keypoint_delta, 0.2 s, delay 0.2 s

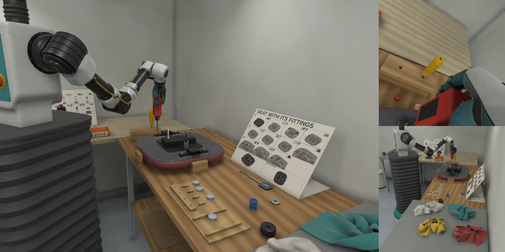R -185 245 1355, -2 100 -1, -18 0 98, 36, tips 9 21 123, 22 70 125, 5 74 125, -13 68 121, -27 68 109. Base. Camera 473, 0 26 97, 100 -2 0

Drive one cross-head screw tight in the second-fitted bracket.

R500499501498501515504500486t513535489i498482495m500486496r501496498l500500500 B500500500
